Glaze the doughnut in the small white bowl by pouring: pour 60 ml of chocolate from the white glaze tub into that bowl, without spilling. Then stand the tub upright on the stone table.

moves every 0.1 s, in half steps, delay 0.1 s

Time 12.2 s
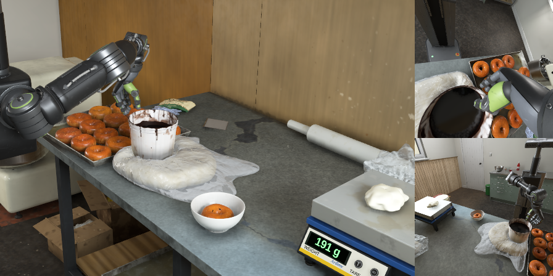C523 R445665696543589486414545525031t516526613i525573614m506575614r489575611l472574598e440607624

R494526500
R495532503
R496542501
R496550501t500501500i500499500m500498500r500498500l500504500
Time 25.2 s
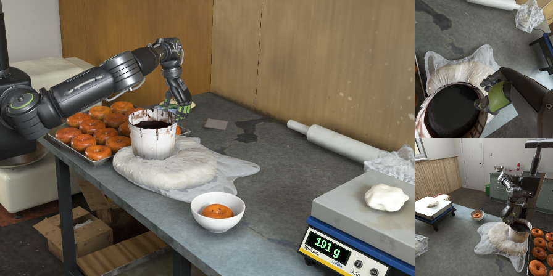C523 R480664686456588516585547476032t516526613i525575614m507574614r489575611l472576599e451608609

R498498501
hold
hold
hold
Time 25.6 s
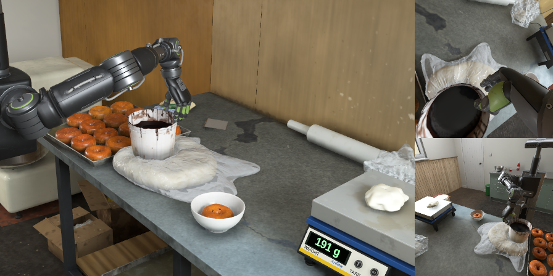C523 R480664686457588519583547469032t516526613i525575614m507574614r489575611l472576599e450608610

hold
R498510499
R500524500
R500536500
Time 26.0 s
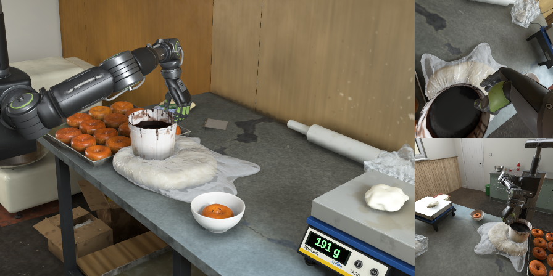C523 R481665686457588519583547469032t516526613i525575614m507574614r489575611l472576599e450608610

R499540502
R498546501502500501500
R498548501t500502500i500498500m500499500r500499500l500499500
R498548501t501505499i500497500e508524502
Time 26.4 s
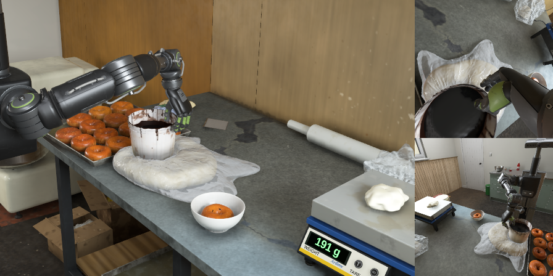C523 R481673686457588520583547469032t516526613i525575614m507574614r489575611l472576599e451611610

R498544501t500502500i500498500r500498500l500498500e507524506
R498534501t501503499i500498500r500497500l500497500e505520503
R498524501t501512497i499494499m500497499r500495500l500495501
R496512501t500502501i500495500m500496501l500499500
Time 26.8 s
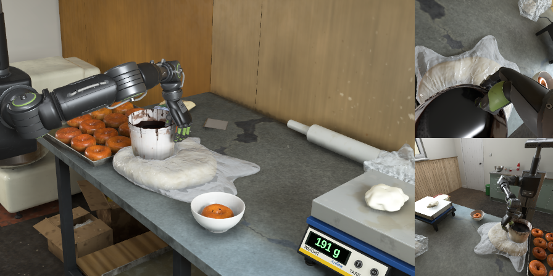C523 R481682686457588520583548470027t516529613i525572614m507573614r489572611l472573599e452615611

R496506499t500500501r500497500l500501500
R498502499t499498502m500497501l500498500
R498500499t501506498i500499500m500498499
Rt502518494i499493499m500495498
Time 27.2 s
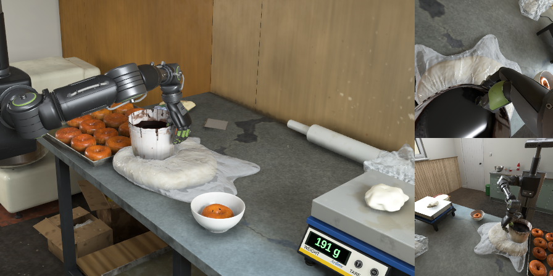C523 R481684686457588520583547470020t516532613i525568613m507569615r489568611l472571599e453616611

Rt500502501i500498500m500496500r500497500l500501500
Rt499498502i500496500m500496501r500495500l500499500
Rt499490503i501496500m500497501
Rm500495500r500495500l500499500
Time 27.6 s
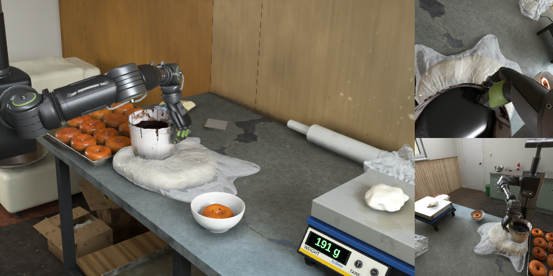C523 R481684686457588520583547470011t516537613i525563613m507565615r489565611l472570599e453616611

Rt500496500m500494500r500495500
Ri500495499m500494500r500495500
Ri500496499m500494500r500495500
Ri500495499m500499500r500495500
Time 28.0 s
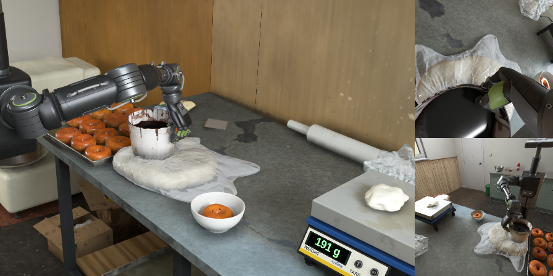C523 R481684686457588520583547470011t516532613i525558612m507560615r489560611l472569599e453616611

Ri500495498m500500499r500494500
Rt501513496i499494498m499495498r500493499l500495500
Rt503525490i497490496m499491496l500489500
Rt505533483i496485493m499489495l500485499
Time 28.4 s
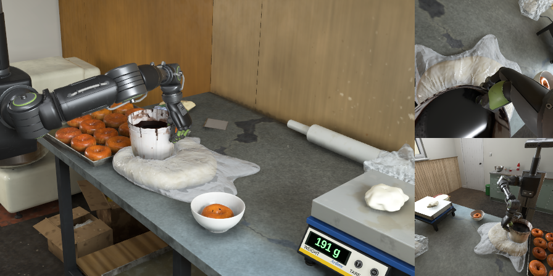C523 R481684686457588520583547469003t516537612i526555611m506558615r489553611l472567599e453616611

Rt504527486m499489495r500495498
Rr500496499
hold
Rt505527486i496484493m500488495
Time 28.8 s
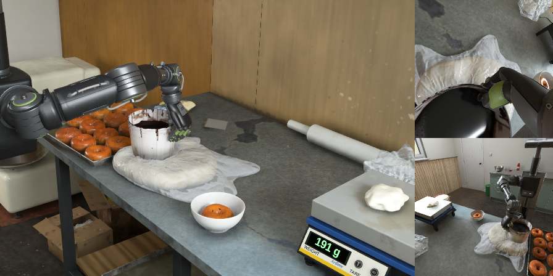C523 R481684686458589520583546469000t516540611i526555611m505557615r489552611l472554598e453616611

Rr499495498
hold
hold
hold
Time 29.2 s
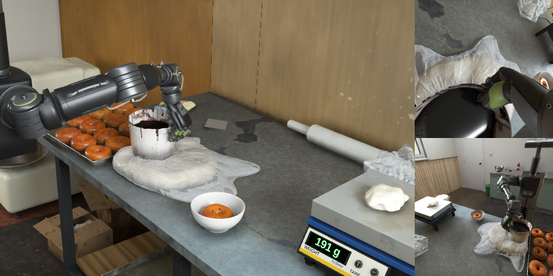C523 R481684686458589519583546469000t516539611i525554611m505557615r488551611l472553598e452616611

hold
hold
R494492500499500502500
R491488502499500498500
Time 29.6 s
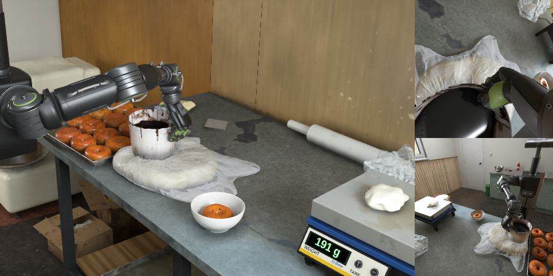C523 R481684686459589519584546469000t516539611i525554611m506557615r488551611l472553598e452616611

R489480503498500493500
R487474503497500489500
R482468504494502484500
R480462505492502481500
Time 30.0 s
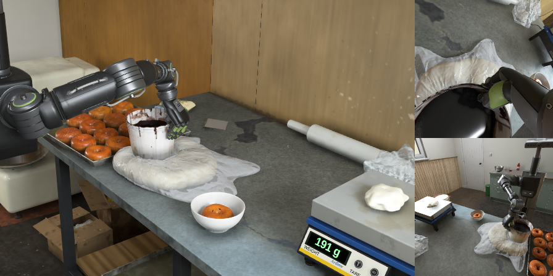C523 R480683687464592517586539468000t516540611i525554611m506557615r488551611l472553598e451614612

R478456507491500479500
R478454507492500477500
R476458506493500478500
R478462507493500480500t505529485m500487494
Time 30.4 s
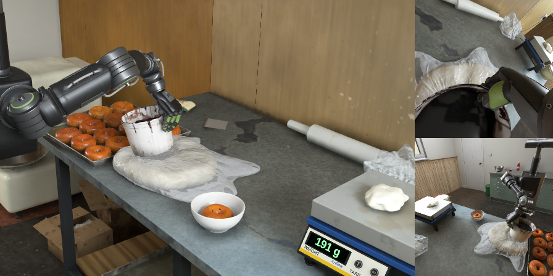C523 R477677688480597510591522466000t516539611i525554611m506557615r488551611l472553598e447608616

R480466505494500484500
R482466504495502486500
R485474500496502491500
R490478499499500496500
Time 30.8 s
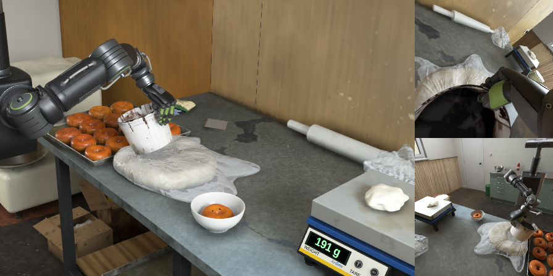C523 R473671690497600504594504465000t515539611i525554611m507557615r488551611l472553598e442604620

R494484498
hold
R499486496
hold
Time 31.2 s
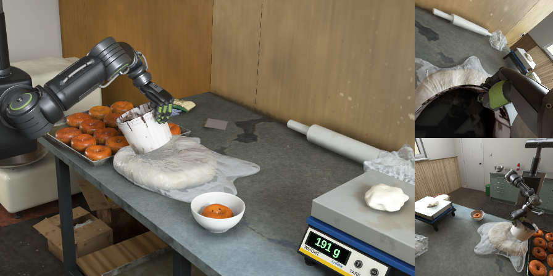C523 R472671690500600503594501466000t515539611i525554611m507557615r488551611l472553598e440603621

hold
hold
Rt507530485
hold
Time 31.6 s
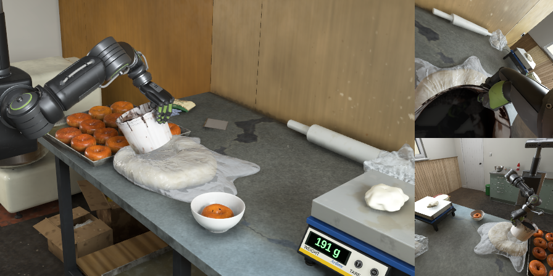C523 R472671690500600504594502466000t515539611i525554611m507557615r488551611l472553598e440603621

hold
hold
hold
hold
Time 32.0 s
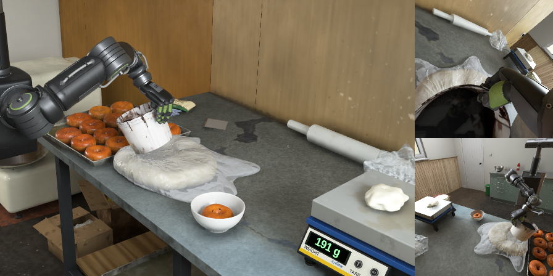C523 R472671690499600504594502466001t516539612i526554611m507557615r488551611l472553598e441603621

hold
hold
hold
hold
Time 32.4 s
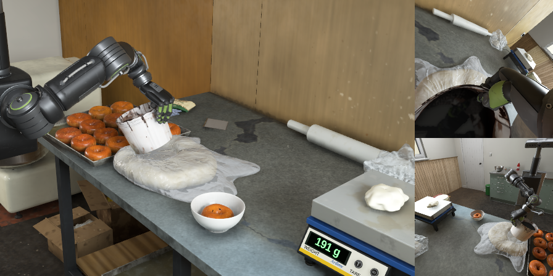C523 R472671690499600504594502466001t516539612i526554611m507557615r488551611l472553598e441603621

hold
hold
hold
hold
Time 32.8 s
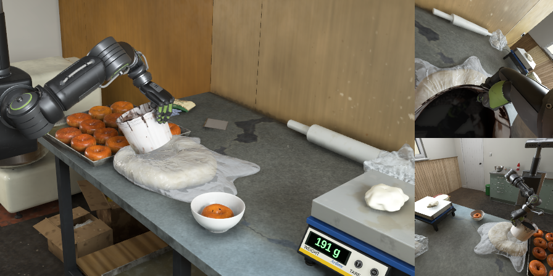C523 R472671690499600504594502466001t516539612i526554611m507557615r488551611l472553598e441603621

hold
hold
hold
hold
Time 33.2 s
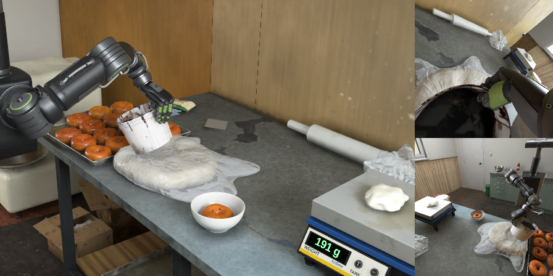C523 R472671690499600504594502466001t516539612i526554611m507557615r488551611l472553598e441603621

hold
hold
hold
hold
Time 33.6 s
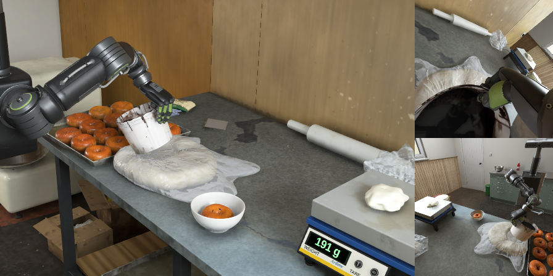C523 R472671690499600504594502466001t516539612i526554611m507557615r488551611l472553598e441603621

hold
Rt507530483i496486493m498486493r500496499
hold
hold
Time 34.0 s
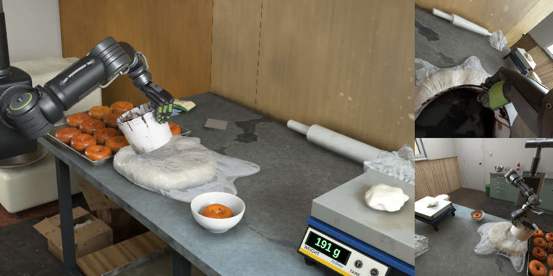C523 R472671690499600504594502466000t516539612i526554611m509557615r488551611l472553598e441603621

Rt506530484m496485492r500495498
hold
hold
Rm498486494r501497499
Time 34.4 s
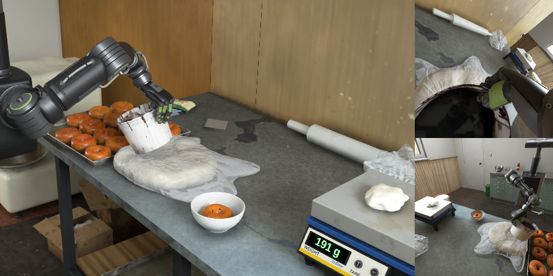C523 R472671690499600503594502466000t516539612i526554611m507557615r488550611l472553598e441603621

hold
hold
Rm497485492
hold
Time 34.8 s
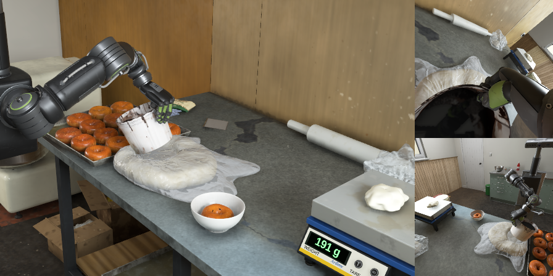C523 R472671690499600503594502466000t517539612i526554611m509557616r489551611l472553598e441603621

hold
hold
Rm499486493
hold
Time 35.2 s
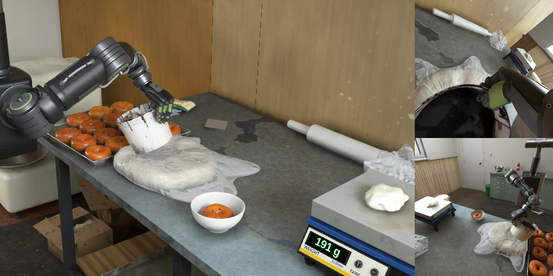C523 R472671690500600503594502466000t516539612i526554611m506557615r489551611l472553598e441603621

hold
Rt507531484m501488495
hold
R499482498
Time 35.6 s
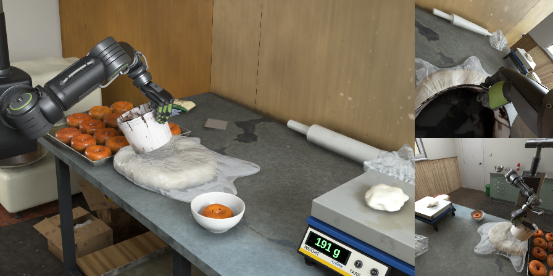C523 R472671690500600503594502466000t517539612i526554611m504557615r489551611l472553598e441603621

R501476496
R503470495
R508464494t504530484i495485493m501487494r499495498e510502492
R508462494e510502492
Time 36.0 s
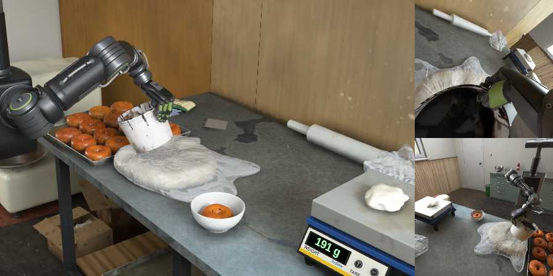C523 R472669690499600503594502466001t517538612i526554611m504557616r489551611l472553598e440602620

R508464492e506496493
R506468493503502505500
R504472493
hold
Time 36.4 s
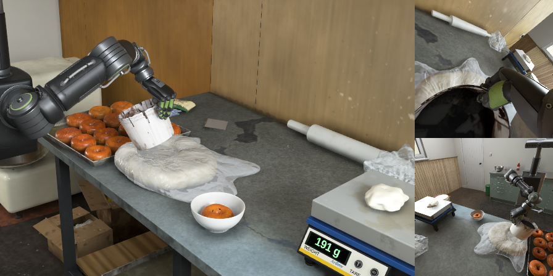C523 R474666690499600503594502466001t516538612i526553610m503556616r488550611l472553598e441602620

hold
hold
hold
hold
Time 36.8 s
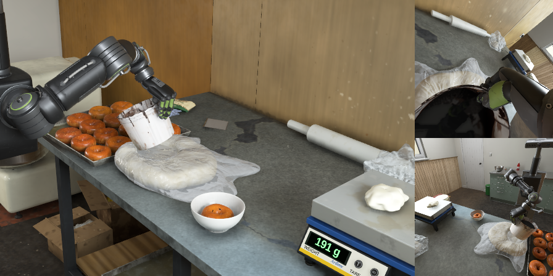C523 R474666690499600503594502466001t516538612i526553610m503556616r488550611l472553598e441602619

hold
hold
hold
hold
